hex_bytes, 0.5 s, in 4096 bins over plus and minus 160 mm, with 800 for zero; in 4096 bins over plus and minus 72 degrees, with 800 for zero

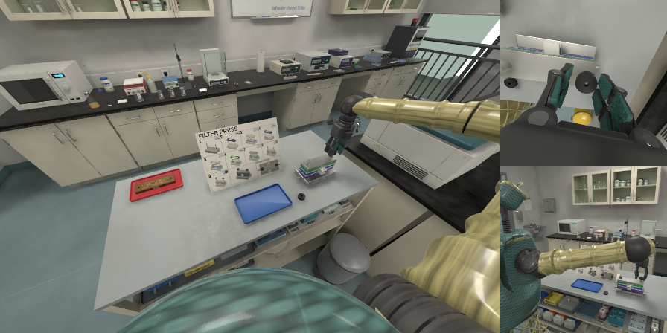R 429 533 674, 0 100 -1, 96 0 27, 46. Base. Head -14 44. Camera 687, 0 69 72, 100 0 0

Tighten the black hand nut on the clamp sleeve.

7FE81980D80B7FFB94F28800800800800800
